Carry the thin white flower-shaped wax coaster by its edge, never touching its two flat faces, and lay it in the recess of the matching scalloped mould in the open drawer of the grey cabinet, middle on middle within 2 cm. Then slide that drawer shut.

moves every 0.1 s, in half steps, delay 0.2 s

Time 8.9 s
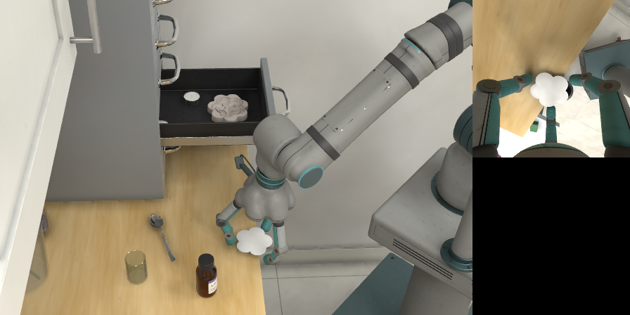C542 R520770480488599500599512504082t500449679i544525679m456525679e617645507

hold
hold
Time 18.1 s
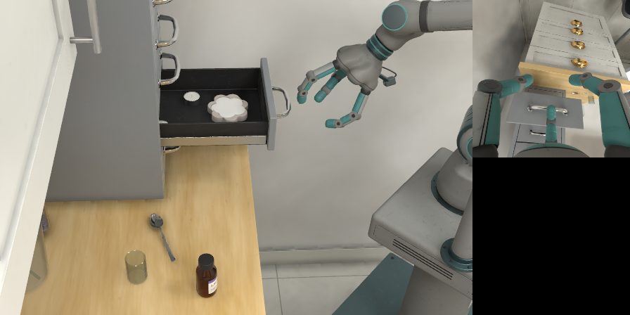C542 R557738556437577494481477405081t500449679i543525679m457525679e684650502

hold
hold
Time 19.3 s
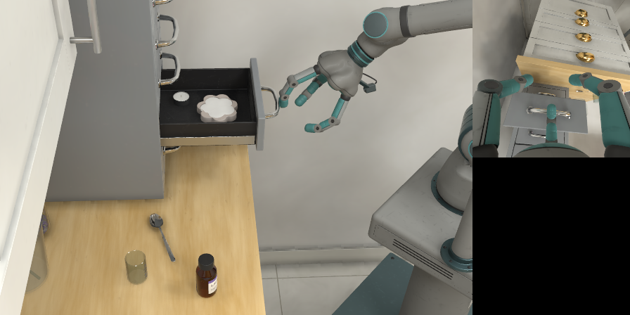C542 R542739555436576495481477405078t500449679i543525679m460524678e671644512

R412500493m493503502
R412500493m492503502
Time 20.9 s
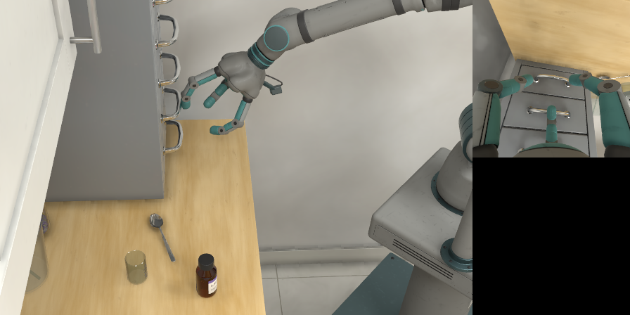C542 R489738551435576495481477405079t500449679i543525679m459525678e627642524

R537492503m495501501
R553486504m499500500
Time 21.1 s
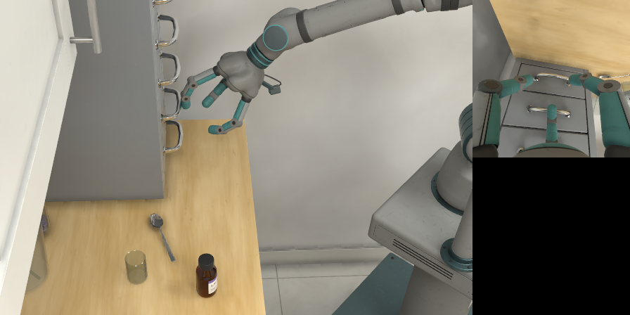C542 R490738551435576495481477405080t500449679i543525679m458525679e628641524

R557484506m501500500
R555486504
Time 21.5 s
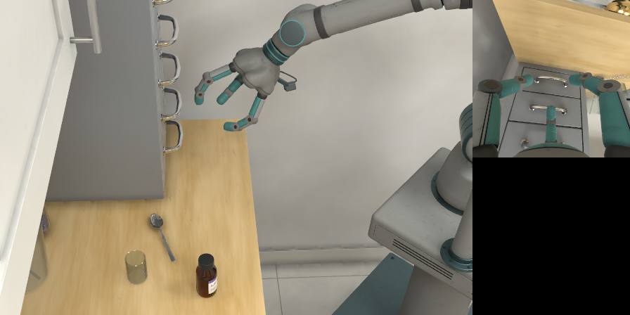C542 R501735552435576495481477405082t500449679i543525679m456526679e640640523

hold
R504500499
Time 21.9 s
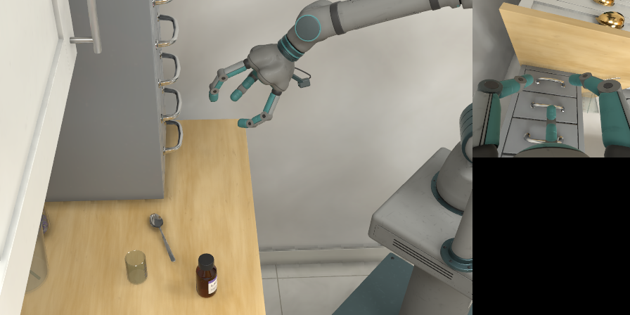C542 R506734553436576495481477405081t500449679i543525679m456525679e644640522

hold
hold
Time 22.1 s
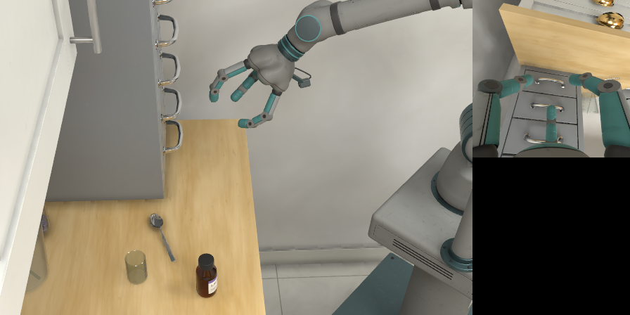C542 R506734553436576495481477405081t500449679i543525679m456525679e644640522

hold
hold
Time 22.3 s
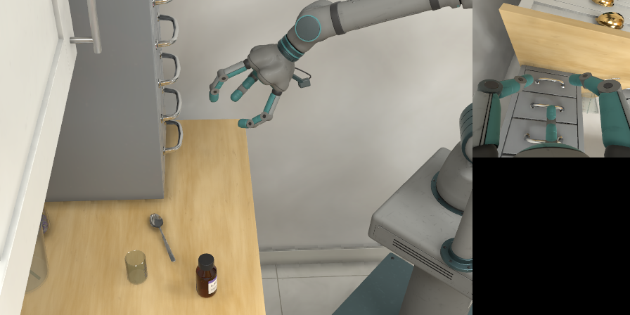C542 R506734553436576495481477405081t500449679i543525679m456525679e644640522

hold
hold
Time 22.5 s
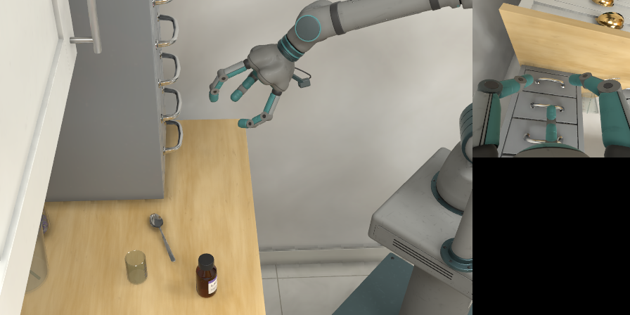C542 R506734553436576495481477405081t500449679i543525679m456525679e644640522

hold
hold
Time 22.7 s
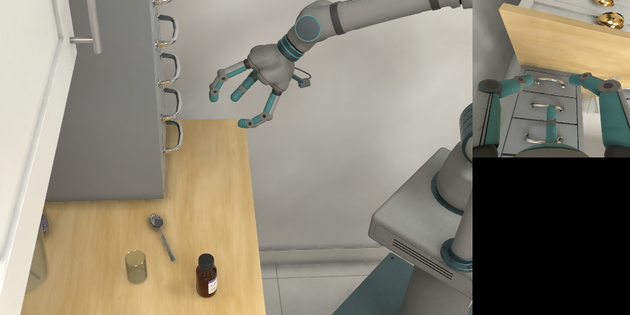C542 R506734553436576495481477405081t500449679i543525679m456525679e644640522

done
